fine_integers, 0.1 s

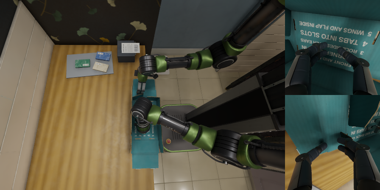R 450 -170 893, 13 39 -91, 2 92 40, 26, tips 0 -22 145, 12 20 146, -12 21 147. L 436 26 885, -12 -22 -97, -1 97 -22, 26, tips 0 22 145, 12 -21 147, -12 -21 147. Base. Camera 505 143 1675, -8 -33 -94, -100 6 7
45010,-17021,89309,743,29594,6113,2604,0,-2245,14533,1151,2027,14601,-1152,2111,14669,43581,2595,88490,-80,-30058,3427,2585,0,2192,14542,1152,-2103,14682,-1151,-2103,14682,0,0,0

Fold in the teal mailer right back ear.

43995,-13614,89369,601,29146,4963,2670,0,-2294,14580,1151,2163,14591,-1152,2075,14677,43324,2728,87125,-147,-29942,3684,4574,0,4170,14941,1151,-2079,14697,-1151,-2079,14698,15,-4,-2
